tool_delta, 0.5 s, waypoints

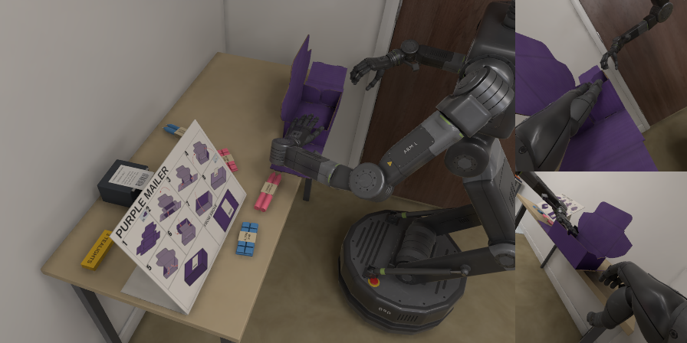R 427 943 1418, -51 84 -18, -80 -54 -24, 63, tips 15 8 124, 21 86 125, 4 86 125, -12 86 122, -27 88 109. L 183 977 1088, 30 86 41, -30 49 -82, 31, tips 58 -103 73, 27 -143 97, 4 -153 102, -17 -145 97, -40 -123 85. Base. Camera 1769, 1 71 70, 100 -1 0

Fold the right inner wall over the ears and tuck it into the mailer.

R465538530474507488501t499500500i500500500m500500501r500500500l499499500 L501507509497501499501t493501506i500500500m500500500r500500500l499503504 B500500500
